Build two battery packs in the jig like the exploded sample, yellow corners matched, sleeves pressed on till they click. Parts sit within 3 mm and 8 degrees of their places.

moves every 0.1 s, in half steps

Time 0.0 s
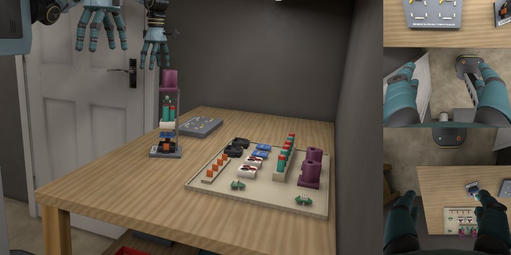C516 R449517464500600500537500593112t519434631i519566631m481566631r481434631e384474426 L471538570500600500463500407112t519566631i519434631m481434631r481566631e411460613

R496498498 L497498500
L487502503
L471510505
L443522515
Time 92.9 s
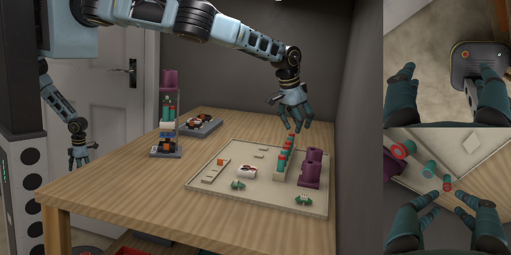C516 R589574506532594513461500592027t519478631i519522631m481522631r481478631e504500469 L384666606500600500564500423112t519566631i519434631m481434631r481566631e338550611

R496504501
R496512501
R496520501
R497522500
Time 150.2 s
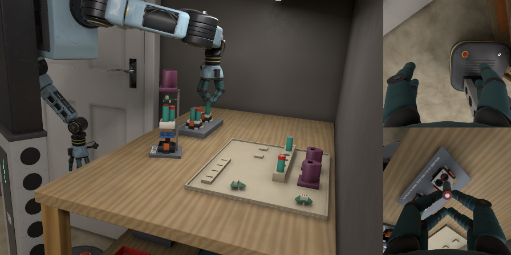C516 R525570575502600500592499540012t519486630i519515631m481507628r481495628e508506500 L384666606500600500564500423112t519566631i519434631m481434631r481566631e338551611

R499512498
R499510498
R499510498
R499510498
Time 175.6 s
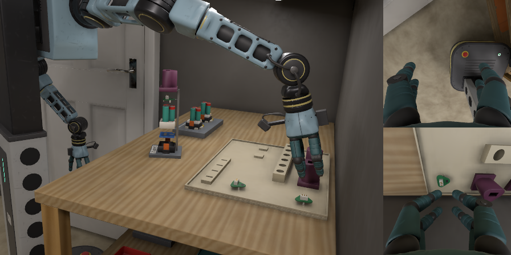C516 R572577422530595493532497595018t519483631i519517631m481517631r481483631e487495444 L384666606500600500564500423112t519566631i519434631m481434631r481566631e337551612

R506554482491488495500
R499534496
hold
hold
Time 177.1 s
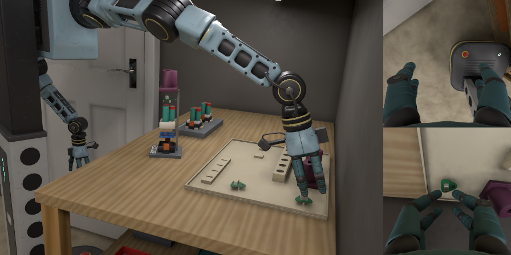C516 R573585420533594491526501597018t519483631i519517631m481517631r481483631e490499447 L384666606500600500564500423112t519566631i519434631m481434631r481566631e338551612

R497498500
R499500498
R499506498
R500512500
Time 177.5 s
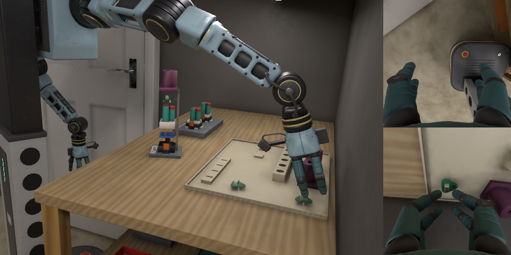C516 R573585420533594491526501597018t519483631i519517631m481517631r481483631e490499448 L384666606500600500564500423112t519566631i519434631m481434631r481566631e338551612

R501516502502500499500
R500516500
R498512501
R498508501t500505500i500495500m500494500r500505500
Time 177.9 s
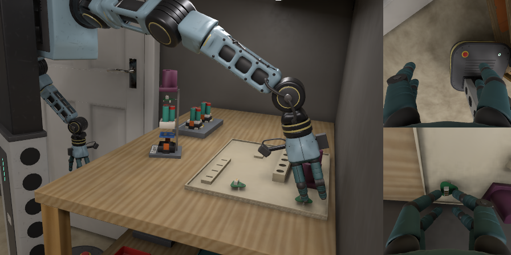C516 R573588420533594491526500597017t519483631i519517631m481517631r481483631e491501450 L384666606500600500564500423112t519566631i519434631m481434631r481566631e338551612

hold
R497502500t500506500i500494500m500494500r500505500
Rt500506500i500494500m500494500r500505500
Rt500506499i500494499m500494499r500505500
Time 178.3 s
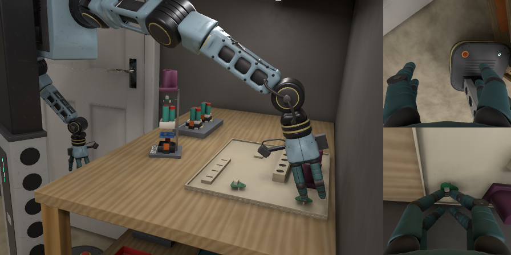C516 R573588420533594492526500597007t519489632i519512631m481511631r481488631e492502450 L384666606500600500564500423112t519566631i519434631m481434631r481566631e338551611

Rt500502500i500494500m500494500r500505500
Rt500501499i500499500m500495500r500505500
Rr500505500
Rt500506498i500494498m500496498r500504498
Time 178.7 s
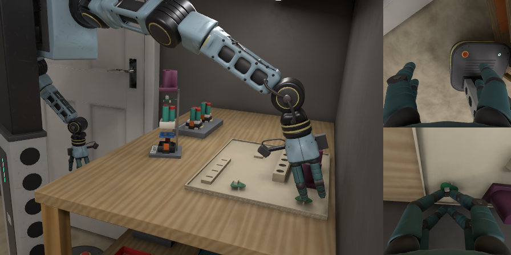C516 R573588420533594492526500597006t519489632i519511632m481506632r481492632e492502450 L384666606500600500564500423112t519566631i519434631m481434631r481566631e338551611

Rt500508497i500490496m500492495r500507496
R498494501500502500500
R498476501500506500500m500493496
R497446505500516500500
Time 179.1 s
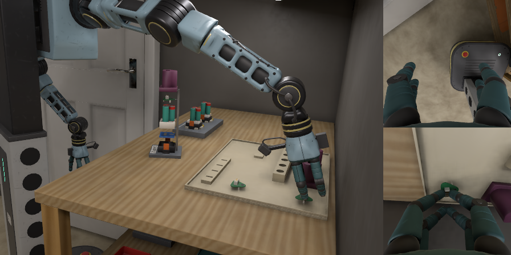C516 R573587420533594491527500596005t519489632i519510631m481505630r481493631e491501449 L385666606500600500564500423112t519566631i519434631m481434631r481566631e338551612

R491406515500528500500t500506498i500494498m500496498r500504498
R481380531500538500500t500505498m500497499r500503499
R468370556499544498500
R454382583499546498500t500505498m500496498r500504498e441456452
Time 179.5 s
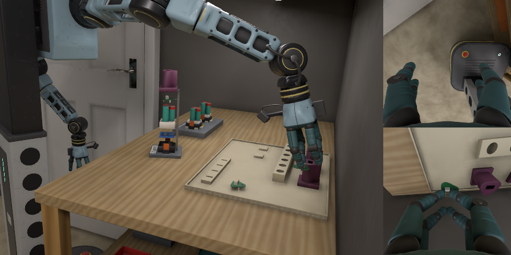C516 R570569426529594484547500588005t519490631i519511632m481506631r481493631e483492441 L384666606500600500564500423112t519566631i519434631m481434631r481566631e338551612

R441412612499546498500t500506498i500492497m500495498r500505498e448466465
R432446632499546498500m500494497r500506497e464480478
R425474646500546500500t500507497i500490496
R421488651500548500500m500493497r500507497
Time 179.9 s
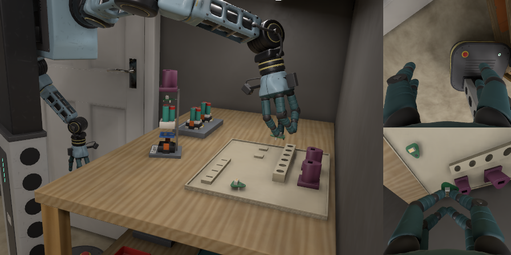C516 R559560447525594476569500573005t519490631i519511632m481505630r481493630e476487437 L384666606500600500564500423112t519566631i519434631m481434631r481566631e338551611

R420496652501548502500
R418500653501548502500
R418500653501546502500
R418502653501546502500
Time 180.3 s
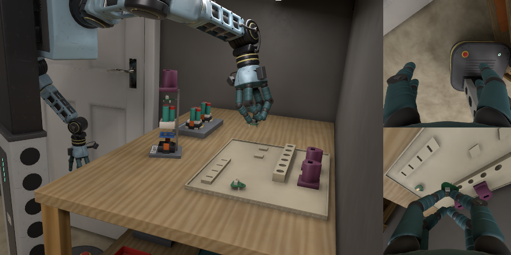C516 R547559473519594470586499551005t519490631i519511632m481505630r481493630e480488439 L384666606500600500564500423112t519566631i519434631m481434631r481566631e338551611

R418502653501546502500
R418502653503548503500
R417500652503548503500
R417500652500548503500e573542588
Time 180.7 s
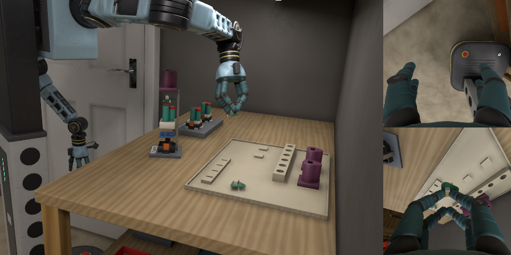C516 R536559495511594468595499530005t519490631i519511632m481505630r481493630e491495448 L384666606500600500564500423112t519566631i519434631m481434631r481566631e338551611

R417500652500546503500
R417500652500546503500
R417500652501546502500
R420498649501548502500
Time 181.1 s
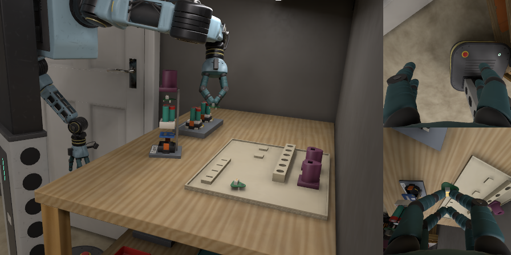C516 R522560523500594466600500500005t519490631i519511632m481505630r481493630e502502466 L385666606500600500564500423112t519566631i519434631m481434631r481566631e338550611

R420498646501546502500e539524631
R423502637501546502500e529506623
R433512618500546500500e520496607
R449522590502542499500e510500582
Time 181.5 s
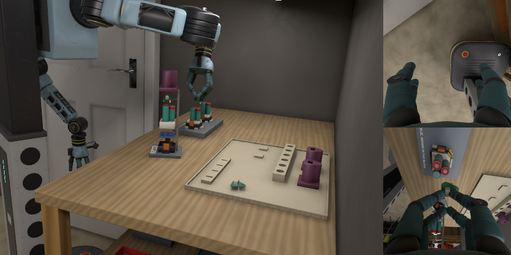C516 R510561546491594466597500474005t519490631i519511632m481505630r481493630e508505486 L384666607500600500564500423112t519566631i519434631m481434631r481566631e338550611

R470530555502528499500e503506552
R484530525503516500500
hold
R497510500t500505498i500492497m500496498r500504498
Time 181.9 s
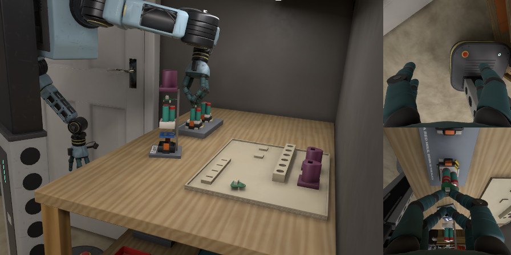C516 R507565551488594468594500465005t519490631i519511632m481505630r481493630e508506493 L384666606500600500564500423112t519566631i519434631m481434631r481566631e337551611

Rt500504499i500493498m500497499r500503499
Ri500493497
hold
hold
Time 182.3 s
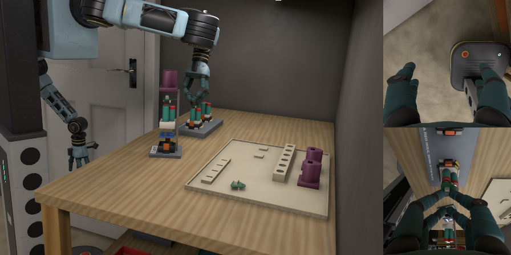C516 R507565551488594468593500464005t519489632i519510631m481506631r481492631e508506492 L384666607500600500564500423112t519566631i519434631m481434631r481566631e338551611

hold
hold
R501500494
hold
hold
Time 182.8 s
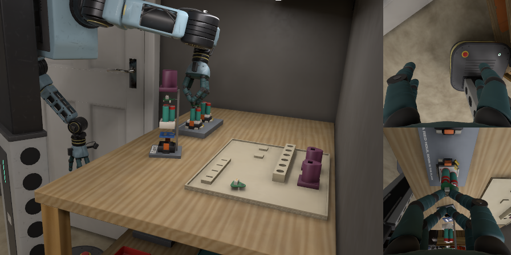C516 R508565550488594468593500464005t519489632i519510631m481506631r481492631e508506492 L384666606500600500564500423112t519566631i519434631m481434631r481566631e338551611

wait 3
R497498500497498500500
R497500500
R498502501
R500506500500498500500
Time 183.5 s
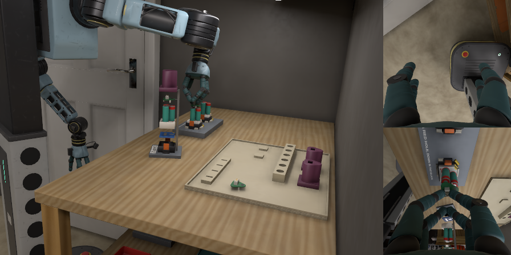C516 R508565551488594467594500465005t519489632i519510631m481506631r481492631e508506493 L384666606500600500564500423112t519566631i519434631m481434631r481566631e338551611

R499508498
R499510498
R499510498
R499510498
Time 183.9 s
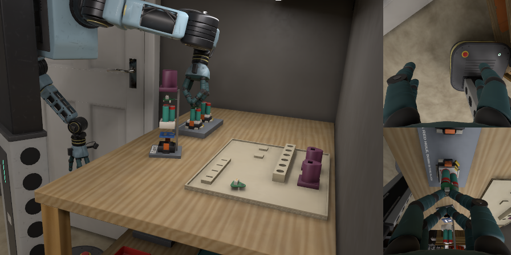C516 R508567551488594467594500466005t519489632i519510631m481506631r481492631e508507493 L384666606500600500564500423112t519566631i519434631m481434631r481566631e338551611

hold
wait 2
R499502498i500495498
Rt500502499i500498499m500499499r500501499
Rt500499500i500501500m500501500r500499500
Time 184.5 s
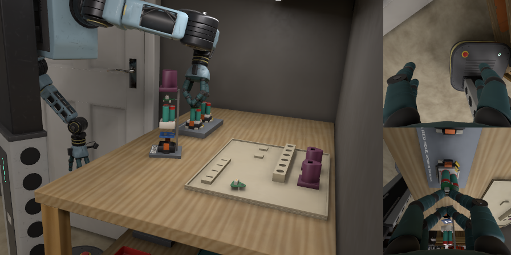C516 R508568551488594467594500466005t519489632i519510631m481506631r481492631e508507493 L384666606500600500564500423112t519566631i519434631m481434631r481566631e338551611

Rt500497500i500503500m500503500r500497500
Rt500495500i500505500m500505500r500495500
Rt500493499i500508500m500509500r500493500
Rt500496499i500509500
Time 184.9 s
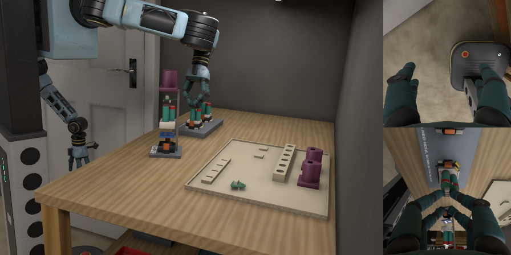C516 R508568551488594467594500466010t519486632i519512630m481509631r481489631e508507493 L384666607500600500564500423112t519566631i519434631m481434631r481566631e338551611

Ri500509501
Rt500501500i500507501m500503500
Ri500505501r500499500
hold
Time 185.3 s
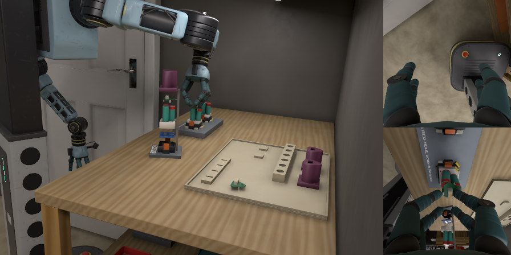C516 R508568551488594467594500466020t519483631i519519630m481516631r481484631e508507493 L384666607500600500564500423112t519566631i519434631m481434631r481566631e338551611

Ri500503501
Rt500501500i500504501m500499500
Rt500505500i500498501m500496500r500504500
R499500498t500505500i500497501
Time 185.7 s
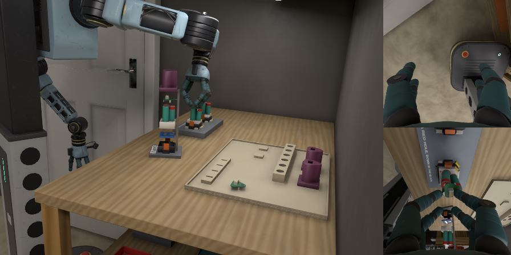C516 R508568551488594467594500466020t519484631i519520630m481516631r481484631e508507493 L384666607500600500564500423112t519566631i519434631m481434631r481566631e338551611

Rt500505500m500496500
Rt500505500i500496500m500495500r500504500
Rt500505500i500496500r500504500
Rt500505500i500496500m500495500r500504500
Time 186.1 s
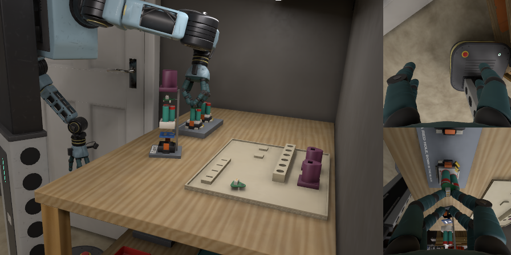C516 R508568551488594467594500466008t519491632i519515631m481510631r481489631e508507493 L384666607500600500564500423112t519566631i519434631m481434631r481566631e338551611

Rt500500499i500496500m500495500r500504500
Ri500501500r500504500
Rt500499499m500497500r500504500
Rt500505499i500497499m500497498r500503499
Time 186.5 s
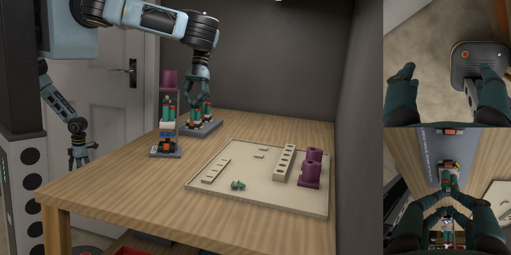C516 R508568551488594467594500466007t519490631i519514631m481507631r481493631e508507493 L384666607500600500564500423112t519566631i519434631m481434631r481566631e338551611

R499496498t500508498i500492497m500492496r500507496
R499494498
R499494498
Rt500504499i500492498m500495498r500505498
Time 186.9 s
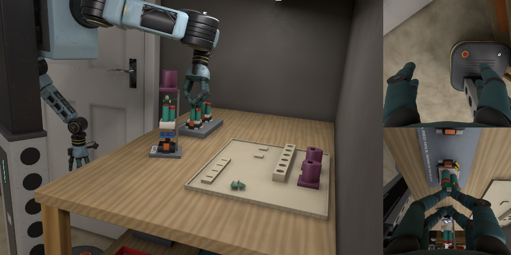C516 R508568551488594467594500466004t519493631i519513630m481506630r481493630e508507493 L384666607500600500564500423112t519566631i519434631m481434631r481566631e338551611

hold
hold
Rt500504498
hold
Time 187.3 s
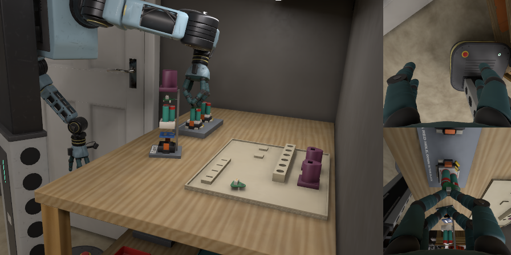C516 R508567551488594467594500466004t519493631i519513631m481506631r481493630e508507493 L384666606500600500564500423112t519566631i519434631m481434631r481566631e338551611

hold
R497498500500502503500
R496498501499502506500
hold
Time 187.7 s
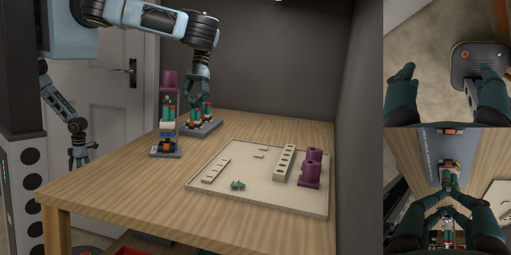C516 R508567551487594467594501465004t519493631i519513631m481506631r481493630e508507493 L384666606500600500564500423112t519566631i519434631m481434631r481566631e338551611

hold
hold
Ri500493497r500505498
R496498498t500502499i500497499m500498499r500502499
Rt500499500i500501500m500501500r500499500
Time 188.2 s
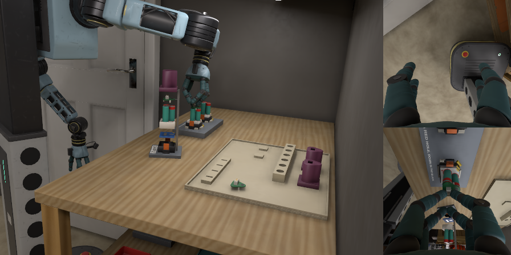C516 R507567551485593467594502465004t519492631i519513631m481506631r481493630e508507493 L384666606500600500564500423112t519566631i519434631m481434631r481566631e338551611

Rt500498500i500502500m500503500r500497500
R497498500t500496500i500504500m500504500r500496500
Rt500491500i500508500m500508500r500493500
Rt500493500i500504500m500508500r500493500
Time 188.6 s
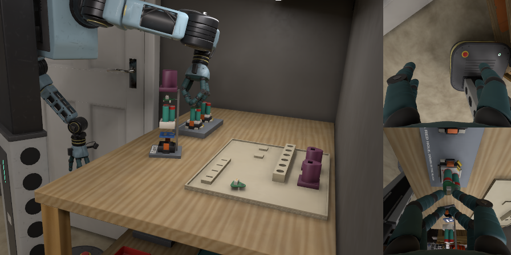C516 R507567551485593467594502465013t519488631i519517631m481510631r481489631e508507493 L384666606500600500564500423112t519566631i519434631m481434631r481566631e338551611

Ri500499500
Ri500497500
hold
hold
R503484495500494500500
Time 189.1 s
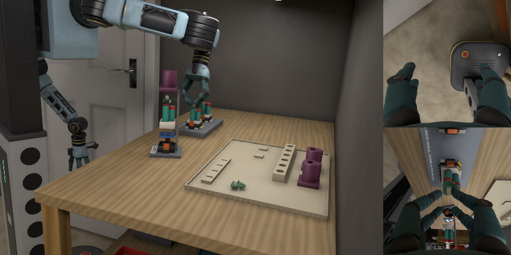C516 R507567551485593467594502465017t519484631i519517631m481516631r481484631e508507493 L384666606500600500564500423112t519566631i519434631m481434631r481566631e338551611

R511470488500484500500t500494500i500506500m500506501r500494501
R532466469500466500500t500482500i500518500m500518501r500482501
R555472448500450500500t500482500i500518500m500518500r500482500
R583482425500438500500
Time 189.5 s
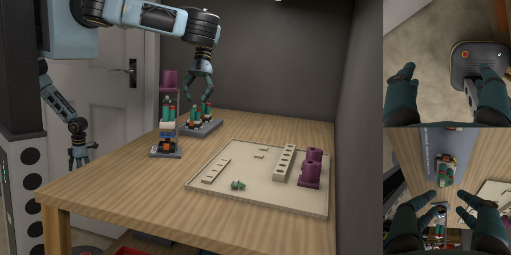C516 R512563547491593465598502480043t519469632i519529632m481528632r481471632e508505490 L384666607500600500564500423112t519566631i519434631m481434631r481566631e338551611

R601490408500432500500
R610496401500432500500e489474419
R613498398502432499500i500501500e483474416
R615498397502432499500e480478421
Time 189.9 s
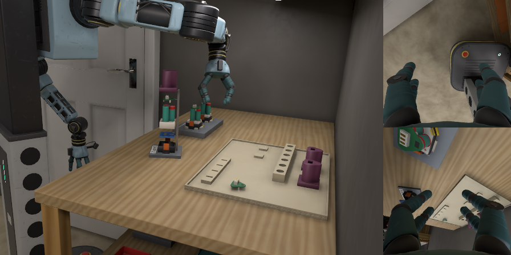C516 R529561532504594465598503519054t519465631i519535631m481535631r481465631e507501477 L384666606500600500564500423112t519566631i519434631m481434631r481566631e338550611

R615500394500430497500e476482422
R616498396500430497500e474484429
R616498396500430497500
R616498396499432498500
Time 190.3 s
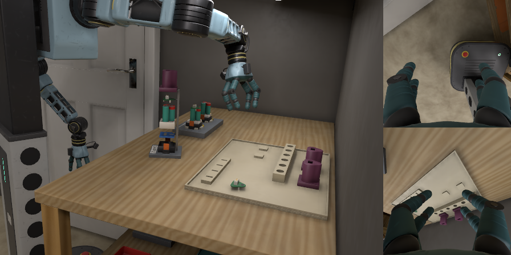C516 R549562514517594471583502555054t519465631i519535631m481535631r481465631e502498465 L384666606500600500564500423112t519566631i519434631m481434631r481566631e338550611

R615498394500432497500
R615498394502430499500
R617498393502430499500
R618498395500430497500
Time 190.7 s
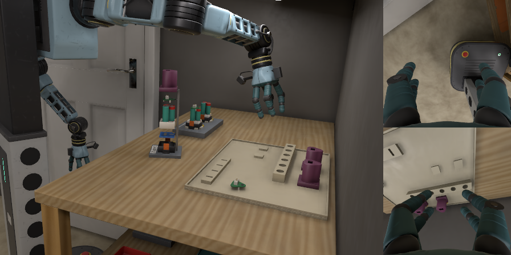C516 R566562499525594479559502580054t519465631i519535631m481535631r481465631e498497457 L384666606500600500564500423112t519566631i519434631m481434631r481566631e338550611

R616502396502432496500
R613512398502432496500
R606526405502432496500
R585546424502432496500
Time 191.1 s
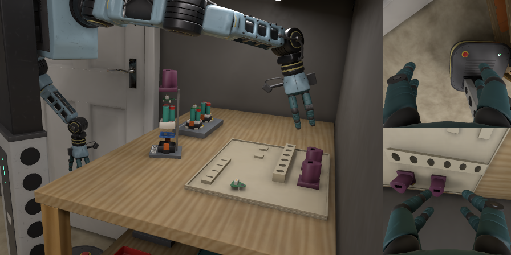C516 R587564480531595493519501598054t519465631i519535631m481535631r481465631e499498459 L384666606500600500564500423112t519566631i519434631m481434631r481566631e338550611

R560558444502436496500
R533556468501452494500
R515546483501472494500
R503528495
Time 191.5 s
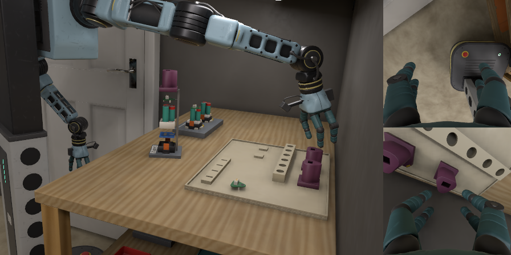C516 R595573473533594504489500599054t519465631i519535631m481535631r481465631e502503466 L385666606500600500564500423112t519566631i519434631m481434631r481566631e338550611

hold
hold
hold
hold
hold
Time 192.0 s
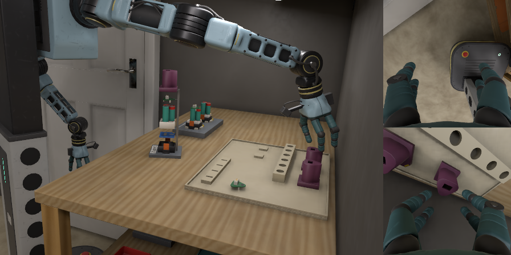C516 R595575473534594504487500599054t519465631i519535631m481535631r481465631e502504467 L384666606500600500564500423112t519566631i519434631m481434631r481566631e338550611

hold
R497498503
R495496504
hold
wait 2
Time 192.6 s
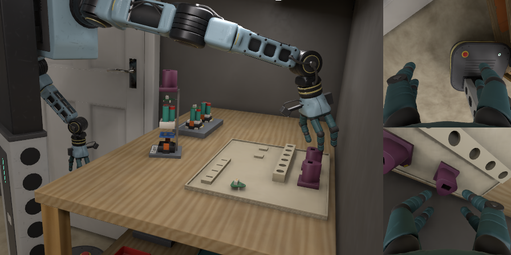C516 R595575473534594504487500599054t519465631i519535631m481535631r481465631e502504466 L384666606500600500564500423112t519566631i519434631m481434631r481566631e338550611

hold
R496506501
R496516501500498500500
R496526501
R497528503
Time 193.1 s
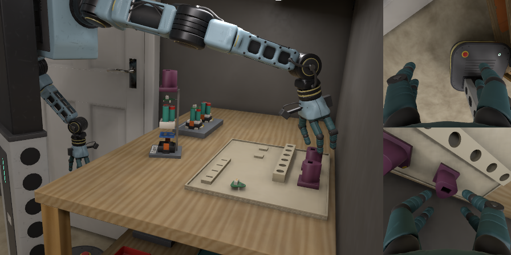C516 R595577473534594505487500599054t519465631i519535631m481535631r481465631e502505467 L384666606500600500564500423112t519566631i519434631m481434631r481566631e338550611

R496524501
R496518501t500506500i500494500m500494500r500506500
R497508500t500512500i500488500m500488500r500512500
R497504500t500512500i500488500m500488500r500512500
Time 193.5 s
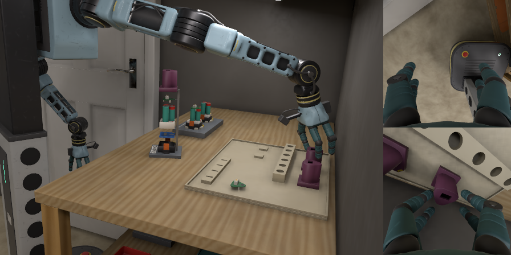C516 R595581474534594505486500599044t519470631i519531631m481531631r481469631e503507469 L385666606500600500564500423112t519566631i519434631m481434631r481566631e338550611

Rm500492500
Rt500507497i500487496m500489497r500510497
Rt500519493i500469487m500474489r500526489
R498496501t500529486i500455475m500462478r500538478
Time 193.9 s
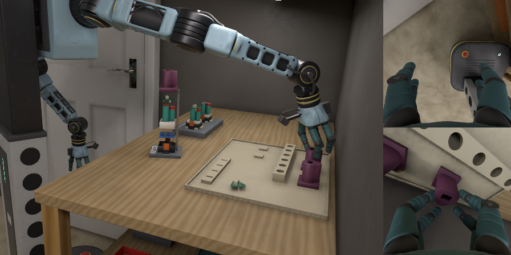C516 R595581474534594505487500599037t519474631i519527631m481520630r481480630e503507469 L384666606500600500564500423112t519566631i519434631m481434631r481566631e338550611

R497480500r500531481
R496460501t500528489i500459480m500484491r500516491e498472481
R491426505t500521493i500467486m500492497r500508497
R486398511t500516496i500474491m500499501r500501501
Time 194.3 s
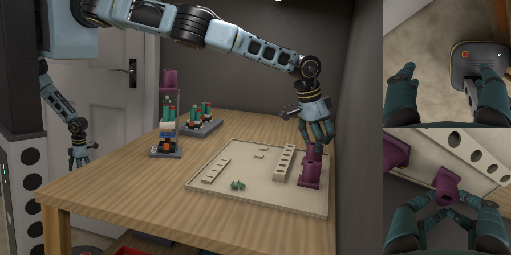C516 R595576474534594505486500599035t519475630i519527631m481505624r481494624e502503466 L385666606500600500564500423112t519566631i519434631m481434631r481566631e338550611

R470378524m500498500
R455372539t500520494i500469488m500493497r500507497
R432390562500498500500t500523492i500465485m500488494r500512494
R412414582t500526491i500461482m500485491r500515491
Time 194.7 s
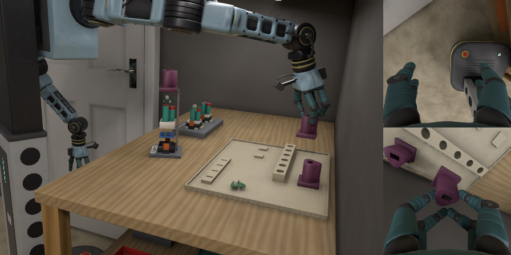C516 R589557480534594505486500599035t519475630i519526631m481506625r481494625e497496456 L384666606500600500564500423112t519566631i519434631m481434631r481566631e338550611

R397448598t499529488i500457478m500482488r500518488
R388472606t499531487i500454475m500479486r500521486
R386488610t500531486i500453473m500478485r500522485
R384496611i500454474m500479486r500521486
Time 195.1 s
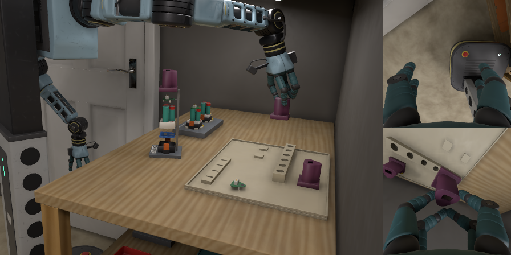C516 R574550494534594504486501599035t518475630i519526631m481505625r481495625e492493449 L384666606500600500564500423112t519566631i519434631m481434631r481566631e338550611

R381498611t500530487
R381500611
R381498611i500455475m500480487r500520487
R383498613501498502500
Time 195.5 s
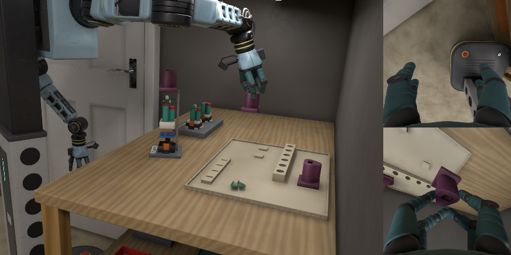C516 R553550515535594504486501599034t518476630i519526631m481505625r481495625e492494450 L384666606500600500564500423112t519566631i519434631m481434631r481566631e338550611

R383500613
R381500611e541508554
R381500611e545508569
R383498610e548506582
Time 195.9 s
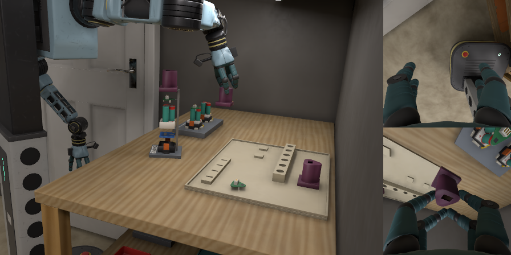C516 R537550532534594505485500599034t518476630i519526631m481505625r481495625e498495457 L384666606500600500564500423112t519566631i519434631m481434631r481566631e338550611

R388500606
R394504598
R415516579
R437530559501498502500
